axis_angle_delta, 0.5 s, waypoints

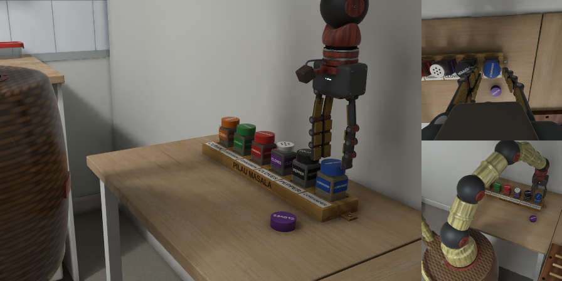R 701 37 117, 3 1 -100, 37 -93 0, 57. Base. Camera 325 -761 416, 16 94 -31, 99 -16 1

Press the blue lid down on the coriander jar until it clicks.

position: 0.1 0.0 0.8; rotation: -0.46 0.89 -0.01 1.9
base: 0.0 0.0 0.0
